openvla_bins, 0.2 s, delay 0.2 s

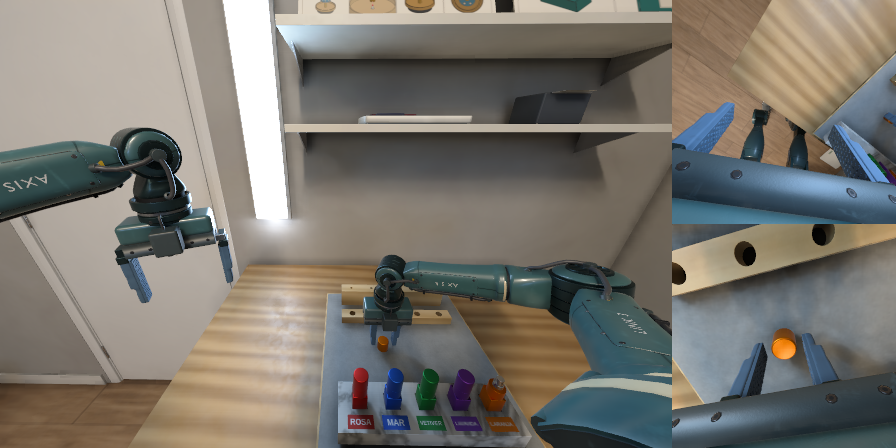R 123 297 579, 0 92 40, 100 1 -1, 42. L -246 99 375, 0 92 40, 91 -16 37, 110. Base. Camera 545, 0 -92 -40

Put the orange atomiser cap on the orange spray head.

128 128 128 128 128 128 97 128 128 128 128 128 128 255 128 128 128
